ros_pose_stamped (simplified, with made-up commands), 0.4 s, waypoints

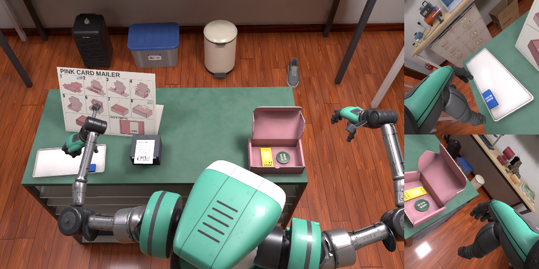R 562 -337 1081, -1 0 -100, 81 59 -1, 75, tips 15 1 124, 21 92 126, 4 92 126, -13 93 122, -28 94 108. L 329 629 985, 1 -1 -100, 22 -97 1, 84, tips 15 3 124, 24 -96 126, 6 -97 125, -10 -40 66, -22 -39 60. Base. Camera -303 -19 2237, 53 14 -83, 21 -98 -2
right_pose: {position: {x: 0.5616, y: -0.3369, z: 1.0814}, orientation: {x: -0.453, y: -0.891, z: 0.002, w: 0.007}}
right_gripper: {position: 0.0753}
right_thumb: {thumb_x: 0.0151, thumb_y: 0.0013, thumb_z: 0.1243}
right_index: {index_x: 0.0209, index_y: 0.0916, index_z: 0.1259}
right_middle: {middle_x: 0.0043, middle_y: 0.0916, middle_z: 0.1256}
right_ring: {ring_x: -0.0127, ring_y: 0.0926, ring_z: 0.1220}
right_little: {little_x: -0.0279, little_y: 0.0936, little_z: 0.1076}
left_pose: {position: {x: 0.3290, y: 0.6289, z: 0.9852}, orientation: {x: 0.994, y: 0.112, z: 0.003, w: 0.004}}
left_gripper: {position: 0.0843}
left_thumb: {thumb_x: 0.0147, thumb_y: 0.0030, thumb_z: 0.1243}
left_index: {index_x: 0.0235, index_y: -0.0962, index_z: 0.1256}
left_middle: {middle_x: 0.0061, middle_y: -0.0966, middle_z: 0.1250}
left_ring: {ring_x: -0.0097, ring_y: -0.0404, ring_z: 0.0657}
left_little: {little_x: -0.0215, little_y: -0.0393, little_z: 0.0596}
base: {forward: 0.0000, left: 0.0000, turn_left: 0.000}

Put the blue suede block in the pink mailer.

right_pose: {position: {x: 0.5616, y: -0.3371, z: 1.0815}, orientation: {x: -0.453, y: -0.891, z: 0.002, w: 0.006}}
right_gripper: {position: 0.0752}
right_thumb: {thumb_x: 0.0152, thumb_y: 0.0014, thumb_z: 0.1244}
right_index: {index_x: 0.0208, index_y: 0.0918, index_z: 0.1259}
right_middle: {middle_x: 0.0044, middle_y: 0.0917, middle_z: 0.1257}
right_ring: {ring_x: -0.0127, ring_y: 0.0928, ring_z: 0.1220}
right_little: {little_x: -0.0278, little_y: 0.0936, little_z: 0.1077}
left_pose: {position: {x: 0.3215, y: 0.6374, z: 0.8955}, orientation: {x: 0.991, y: 0.132, z: -0.003, w: -0.007}}
left_thumb: {thumb_x: 0.0148, thumb_y: 0.0029, thumb_z: 0.1243}
left_index: {index_x: 0.0235, index_y: -0.0962, index_z: 0.1255}
left_middle: {middle_x: 0.0061, middle_y: -0.0967, middle_z: 0.1250}
left_ring: {ring_x: -0.0097, ring_y: -0.0405, ring_z: 0.0653}
left_little: {little_x: -0.0213, little_y: -0.0394, little_z: 0.0593}
